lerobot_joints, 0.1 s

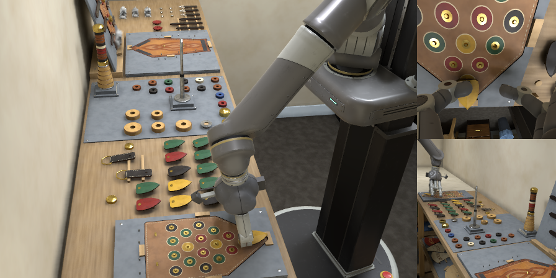R joints -53 51 -31 100 19 59 90, 500 256 38, -17 -6 -98, -20 -97 10, 43, tips 0 -35 162, 30 122 159, 0 31 161, -30 122 160. Torso joints 828. Base. Camera 863 954 861, -30 -75 -59, -93 36 2
{"j1.pos": -53.2, "j2.pos": 51.0, "j3.pos": -31.4, "j4.pos": 100.1, "j5.pos": 18.6, "j6.pos": 58.5, "j7.pos": 90.3, "grip.pos": 28, "thumb_x.pos": 0.0, "thumb_y.pos": -35.4, "thumb_z.pos": 161.9, "index_x.pos": 30.3, "index_y.pos": 122.3, "index_z.pos": 159.2, "middle_x.pos": 0.0, "middle_y.pos": 31.0, "middle_z.pos": 160.7, "ring_x.pos": -30.3, "ring_y.pos": 121.7, "ring_z.pos": 159.7, "t1.pos": 828.1, "forward.pos": 0.0, "left.pos": 0.0, "turn_left.pos": 0.0}

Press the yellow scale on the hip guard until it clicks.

{"j1.pos": -53.4, "j2.pos": 47.8, "j3.pos": -32.9, "j4.pos": 104.5, "j5.pos": 17.0, "j6.pos": 58.1, "j7.pos": 89.1, "grip.pos": 33, "thumb_x.pos": 0.0, "thumb_y.pos": -41.1, "thumb_z.pos": 165.9, "index_x.pos": 30.3, "index_y.pos": 125.4, "index_z.pos": 156.1, "middle_x.pos": 0.0, "middle_y.pos": 30.5, "middle_z.pos": 160.6, "ring_x.pos": -30.3, "ring_y.pos": 125.4, "ring_z.pos": 156.0, "t1.pos": 828.4, "forward.pos": 0.0, "left.pos": 0.0, "turn_left.pos": 0.0}
